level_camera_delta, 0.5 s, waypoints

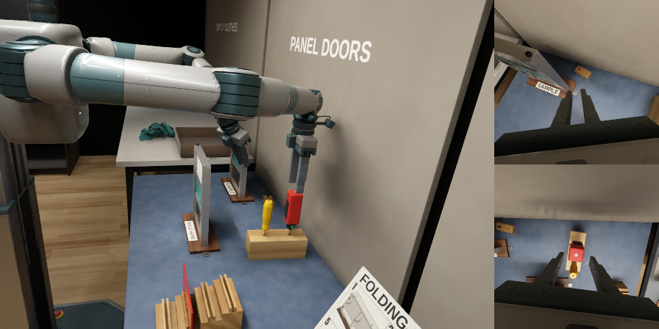R 185 421 968, 0 100 0, 16 0 -99, 64. L 23 469 1257, 33 87 37, 71 3 -71, 22. Base. Camera 676, 3 35 93, 100 -8 0

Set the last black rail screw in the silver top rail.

R500500500 L611644585522472480500 B500500500
